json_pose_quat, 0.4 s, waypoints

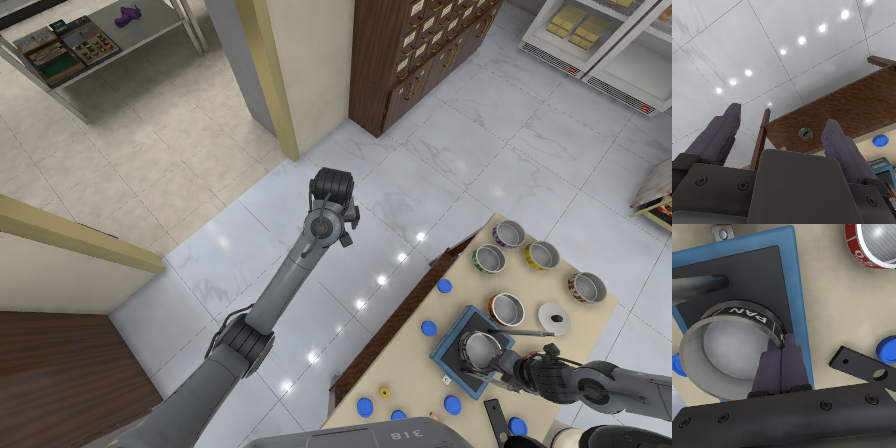R 55 -452 82, 0 -1 -100, -77 -64 0, 5. L 462 -28 261, 0 0 -100, 0 -100 0, 94. Base. Camera 216 -6 909, 36 -4 -93, -11 -99 0
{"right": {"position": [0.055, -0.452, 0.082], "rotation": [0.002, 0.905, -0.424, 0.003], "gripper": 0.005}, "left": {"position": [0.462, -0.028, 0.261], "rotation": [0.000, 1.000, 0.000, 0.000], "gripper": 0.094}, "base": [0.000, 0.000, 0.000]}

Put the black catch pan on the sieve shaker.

{"right": {"position": [0.056, -0.452, 0.075], "rotation": [0.001, 0.905, -0.425, 0.003], "gripper": 0.000}}
